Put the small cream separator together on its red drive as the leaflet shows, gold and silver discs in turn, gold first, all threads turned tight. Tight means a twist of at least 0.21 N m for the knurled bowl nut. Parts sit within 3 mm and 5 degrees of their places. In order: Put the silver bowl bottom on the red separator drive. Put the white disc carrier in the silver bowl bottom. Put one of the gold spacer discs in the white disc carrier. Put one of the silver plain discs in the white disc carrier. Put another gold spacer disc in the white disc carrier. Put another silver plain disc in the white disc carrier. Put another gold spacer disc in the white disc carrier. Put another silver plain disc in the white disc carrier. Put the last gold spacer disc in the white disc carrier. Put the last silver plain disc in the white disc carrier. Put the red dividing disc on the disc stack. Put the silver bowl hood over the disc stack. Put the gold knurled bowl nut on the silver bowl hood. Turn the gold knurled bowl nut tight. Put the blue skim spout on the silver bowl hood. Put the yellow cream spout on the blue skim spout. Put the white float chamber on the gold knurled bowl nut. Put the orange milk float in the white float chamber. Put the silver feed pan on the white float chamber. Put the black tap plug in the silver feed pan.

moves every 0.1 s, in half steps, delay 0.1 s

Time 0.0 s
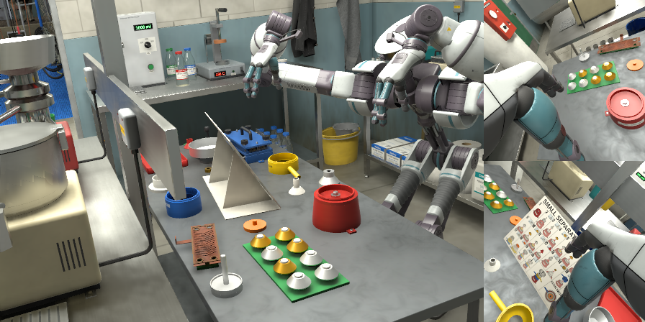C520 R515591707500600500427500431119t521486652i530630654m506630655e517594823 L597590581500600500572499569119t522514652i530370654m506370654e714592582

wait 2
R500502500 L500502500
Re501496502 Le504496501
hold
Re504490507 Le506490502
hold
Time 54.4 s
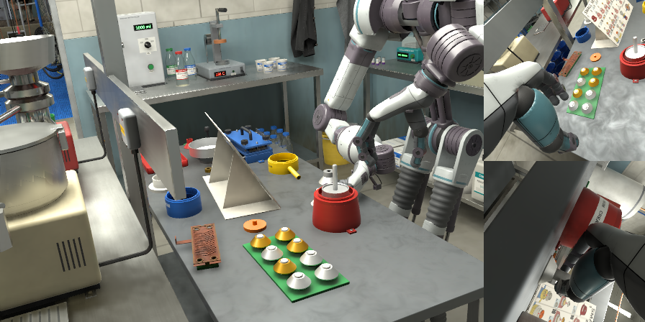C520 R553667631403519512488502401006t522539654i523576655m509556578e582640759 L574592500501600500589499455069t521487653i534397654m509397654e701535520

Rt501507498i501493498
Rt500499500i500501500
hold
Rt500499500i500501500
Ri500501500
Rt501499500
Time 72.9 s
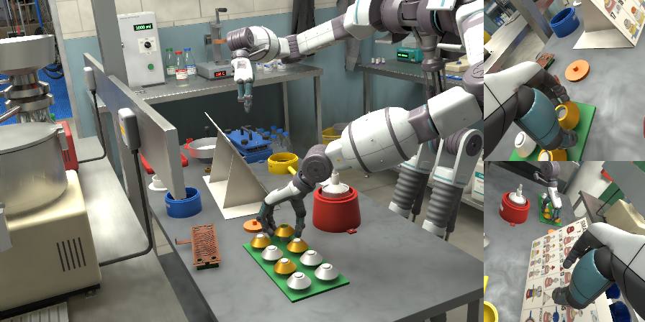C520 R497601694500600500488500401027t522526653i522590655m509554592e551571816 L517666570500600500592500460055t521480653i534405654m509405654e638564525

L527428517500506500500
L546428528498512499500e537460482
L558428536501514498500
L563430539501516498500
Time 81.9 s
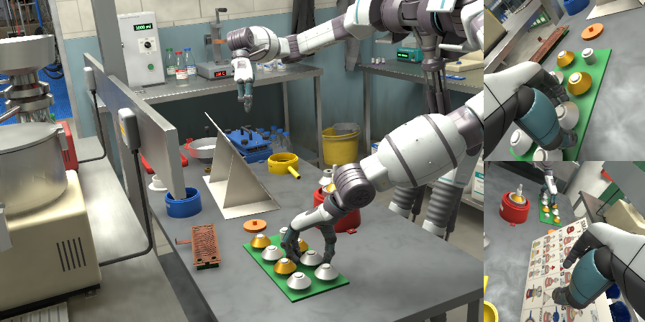C520 R497601694500600500488500401027t522526653i522590655m509554592e551571816 L532670535500600500592500461056t521480653i533404655m508404654e655563521

L500478500
L499456502t500497500
L502436505
L508432515e520462488
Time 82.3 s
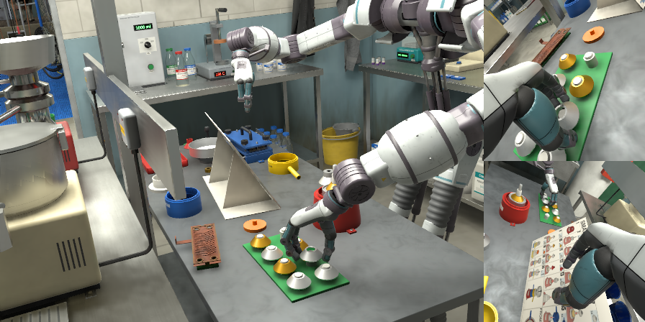C520 R497601694500600500488500401027t522526653i522590655m509554592e551571816 L532666535500600500592500461055t521480653i533405655m509405655e656561521

L517430536500506500500
L528434561501512498500
L534438575501514498500
L535440578501512498500
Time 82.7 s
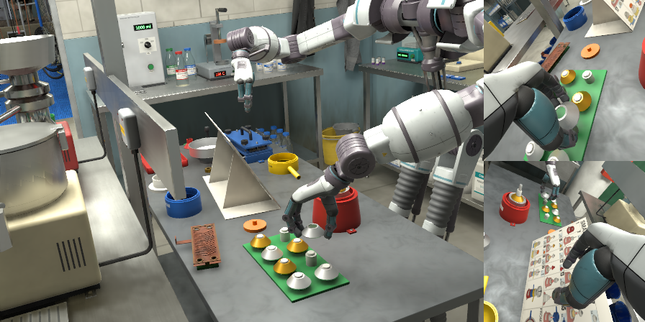C520 R497602694500600500488500401027t522526653i522590655m509554592e551571816 L535652542500600500590500457055t521480653i533405655m509405655e661554518

L536440581500512500500
L536440581500514500500e523472495
L536440581501514498500
L535442578501514498500
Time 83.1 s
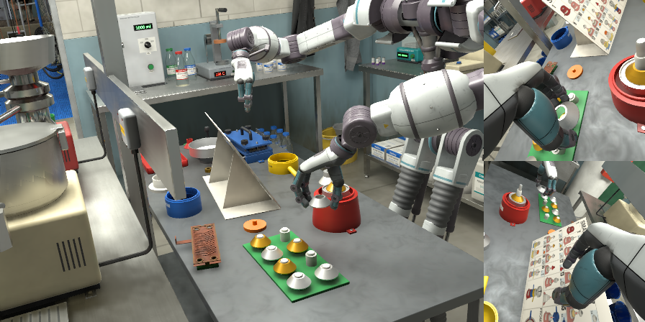C520 R497601694500600500488500401027t522526653i522590655m509554592e551571816 L543639559499600499586500449055t521480653i533405655m509405655e668548517

L534442580503514499500
L536442581503512499500
L535440578501512498500
L535442578501514498500
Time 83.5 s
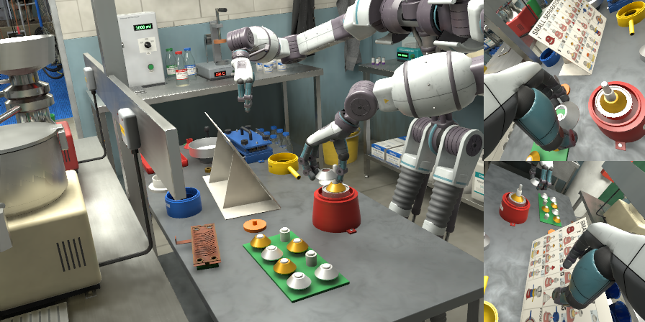C520 R497601695500600500488500401027t522526653i522590655m509554592e551571816 L550626575499600499581500441055t521480653i533405655m509405655e671545517

L534460580501512498500e496486500
L531484574501510498500
L521516553
L513542530
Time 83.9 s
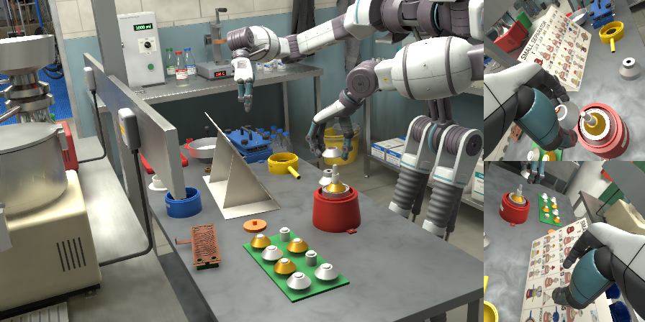C520 R497601695500600500488500401027t522526653i522590655m509554592e551571816 L557618592500600499576499435055t521480653i533405655m509405655e671542517

L507550513
L501546503
L501550498
L500550500
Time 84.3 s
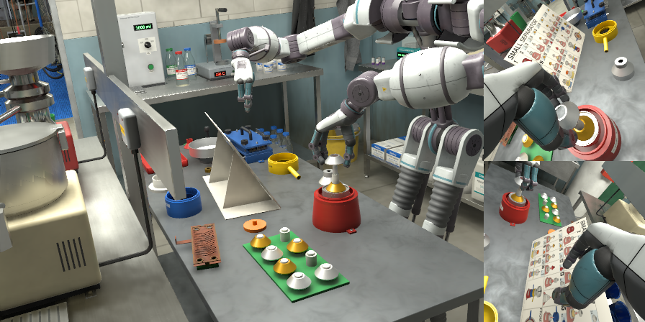C520 R497601694500600500488500401027t522526653i522590655m509554592e551571816 L559627596500600499575499434055t521480653i533405655m509405655e669546517

L500546500
L500536500
L500522500e496502500
hold
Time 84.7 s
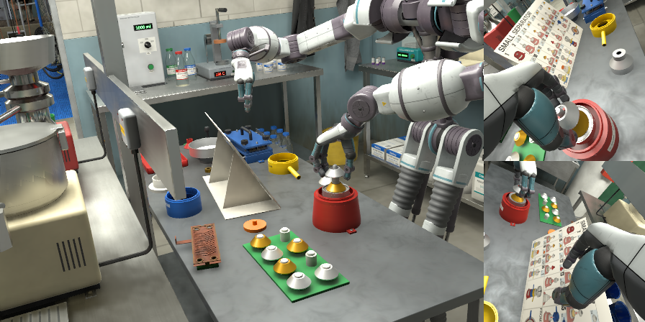C520 R497601695500600500488500401027t522526653i522590655m509554592e551571816 L559636596500600499575499434055t521480653i533405655m509405655e668550517

hold
hold
hold
L500502500499500506500
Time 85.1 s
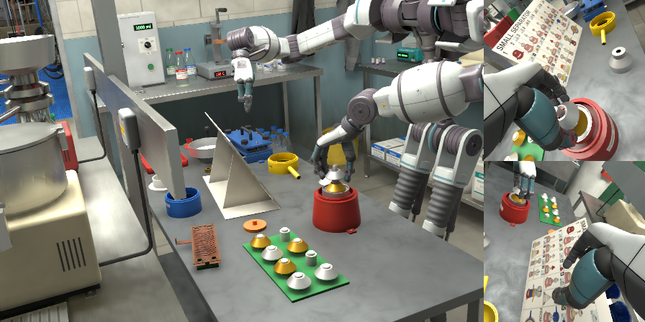C520 R497601695500600500488500401027t522526653i522590655m509554592e551571816 L559637596500600499575499434055t521480653i533405655m509405655e667549517

L500504500499500511500
L500508500
L500514500
L500520500
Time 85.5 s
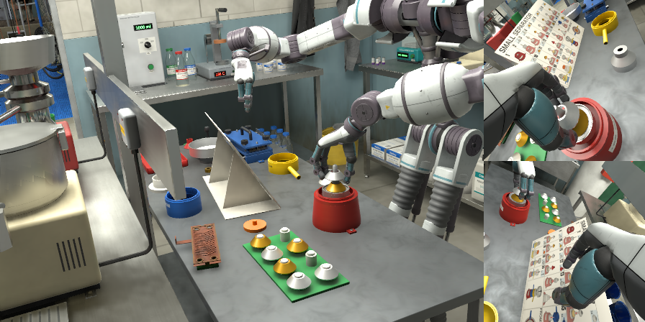C520 R497601695500600500488500401027t522526653i522590655m509554592e551571816 L559638596495600499575503434055t521480653i533405655m509405655e669550517

L500522500
L498522499
L500520500
L500512500
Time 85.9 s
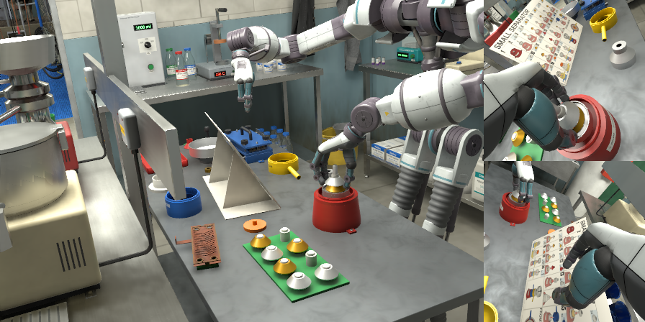C520 R497601695500600500488500401027t522526653i522590655m509554592e551571816 L559643596496600499575502434055t521480653i533405655m509405655e668552518

hold
L500500500
hold
Lt500498500
Lt500499500i500501500m500501500
Lt500501500i500499500m500499500
hold
L500496500t500501500i500498500m500498500
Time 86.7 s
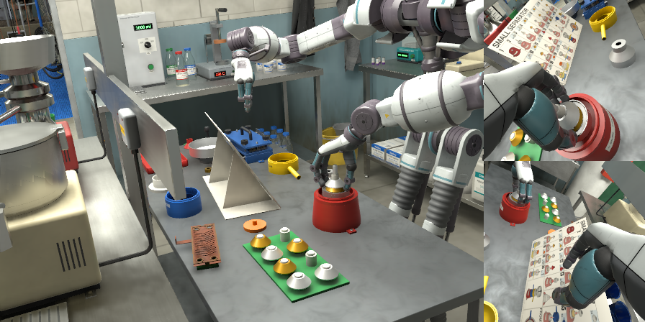C520 R497601695500600500488500401027t522526653i522590655m509554592e551571816 L559644596496600499575503434056t521481653i533404655m509405655e668552518

L500478500t500501500
L500454500t500503500i500497500m500497500
L500430500t500505500i500495500m500494500
L500414500i500495500e512464495
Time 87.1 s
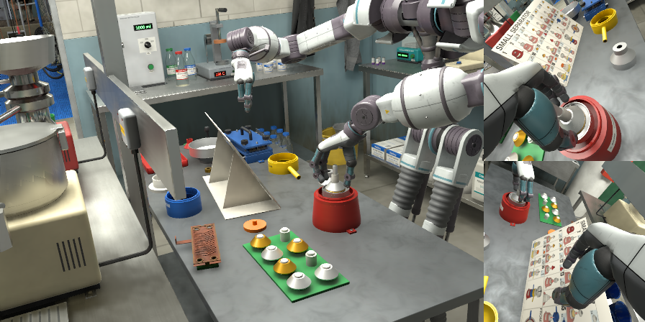C520 R497601694500600500488500401027t522526653i522590655m509554592e551571816 L559639596495600499575503434059t521482653i533402655m509402655e669551518

L491414491500498500500
L480430478501496498500
L463478455501490498500
L447522435501486498500
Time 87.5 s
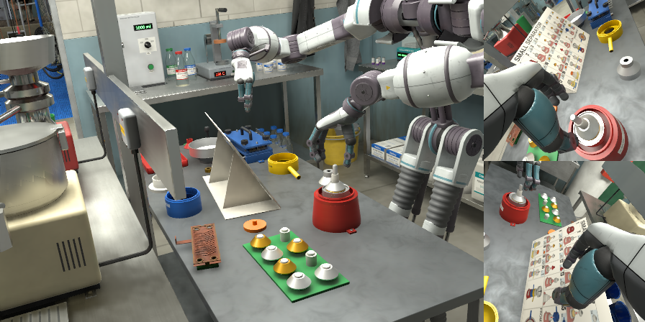C520 R497601695500600500488500401027t522526653i522590655m509554592e551571816 L557623594495600499576503435068t521486653i533397655m509397655e672544517

L441548425502484496500
L439548424501484498500e467508502
L440546426501484498500e464510503
L440546426500484500500e466516504
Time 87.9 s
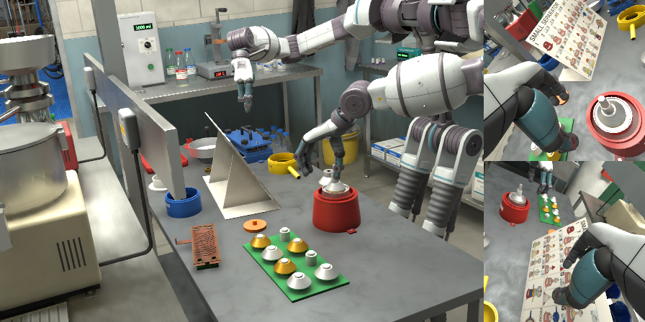C520 R497602694500600500488500401027t522526653i522590655m509554592e551571816 L547628581498600499582502443068t521486653i533397655m509397655e666546517

L440548426500484500500e463520505
L441550425500484500500e460520506
L443548428500484500500e459520508
L447544435498486499500
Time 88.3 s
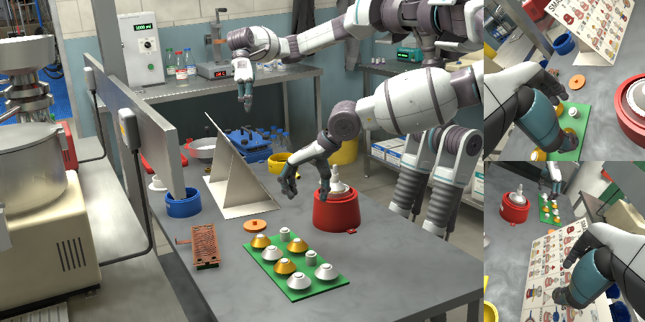C520 R497601695500600500488500401027t522526653i522590655m509554592e551571816 L533639564499600500589501453068t521486653i533397655m509397655e658550518

L458532448498490499500
L473526465500492500500
L487512482
hold
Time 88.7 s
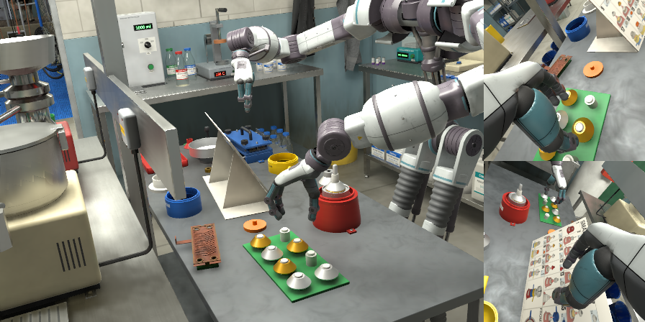C520 R497602694500600500488500401027t522526653i522590655m509554592e551571816 L524647552500600501592500461068t521486653i533397655m509397655e652554520

L500500500
hold
L500506500
L501526503498500499500
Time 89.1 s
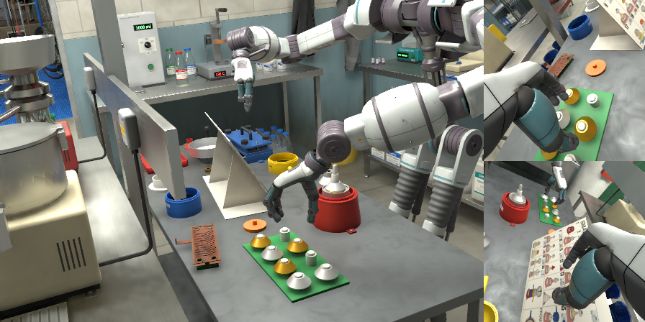C520 R497601695500600500488500401027t522526653i522590655m509554592e551571816 L524647552500600501592501462068t521486653i533397655m509397655e651554520

L504550505
L507566504
L504570500e486524508
L503566499e484522509
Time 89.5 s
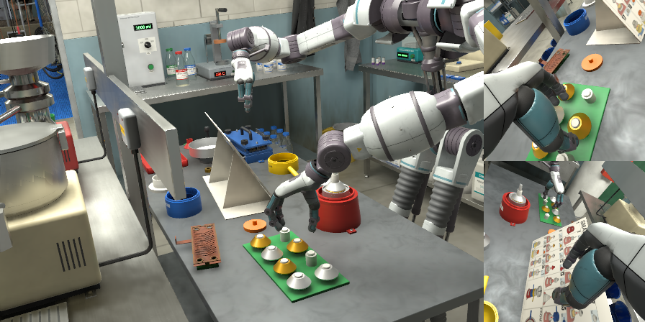C520 R497602695500600500488500401027t522526653i522590655m509554592e551571816 L524656552500600500592500461068t521486653i533397655m509397655e650558521

L500556500
L502544501
L500530500497500501500
L500514500
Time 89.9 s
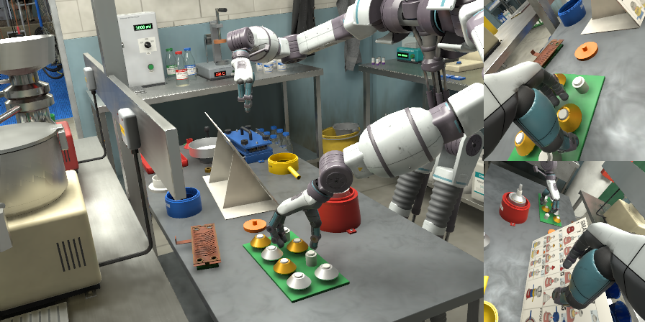C520 R497602695500600500488500401027t522526653i522590655m509554592e551571816 L525668552500600500592500461068t521486653i533397655m509397655e647563523

hold
L500502500
hold
Lt500497500i500502500m500502500
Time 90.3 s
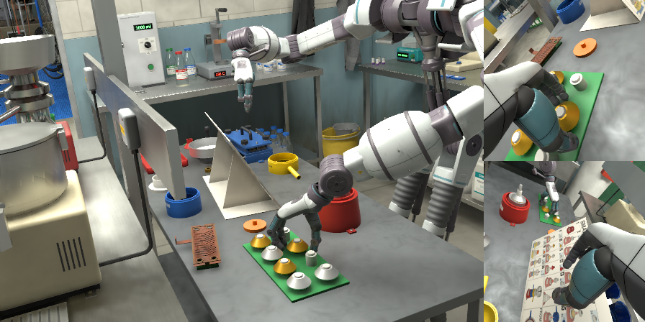C520 R497601695500600500488500401027t522526653i522590655m509554592e551571816 L525670552500600499592500461068t521486653i533397655m509397655e647563523

Lt500494500i500505500m500505500
Lt500494500m500505500
Lt500495500i500505500m500505500
Lt500496500i500505500m500506500
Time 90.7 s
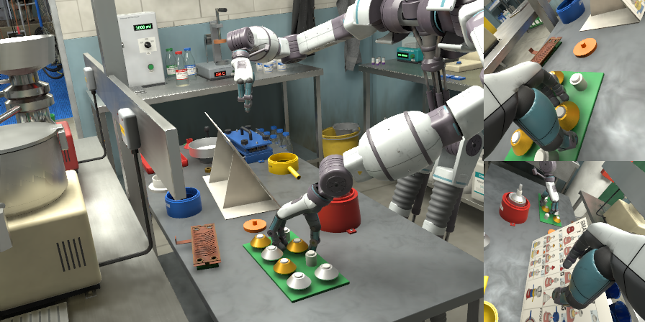C520 R497601695500600500488500401027t522526653i522590655m509554592e551571816 L525670552500600499592500461060t521482653i533401655m509401655e647563523

Lt500497500i500505500
Lt500499500i500501500m500501500
Lt500498500
Li500499500
Lt500496499i500502499m500502499
hold
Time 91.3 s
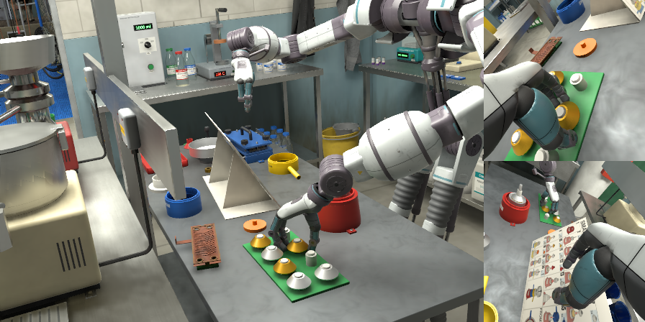C520 R497601695500600500488500401027t522526653i522590655m509554592e551571816 L525670552500600499592500461056t521480653i533404655m509405655e647563523

Li500502500
hold
L500496500
L500478500
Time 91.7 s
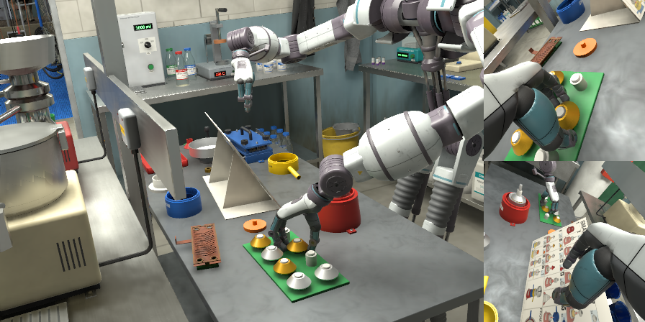C520 R497601695500600500488500401027t522526653i522590655m509554592e551571816 L525670552500600499592500461055t521480653i534404655m509405654e647563523

L502454501
L503436506
L509428512500502500500e520464488
L526426532501508498500e528462486
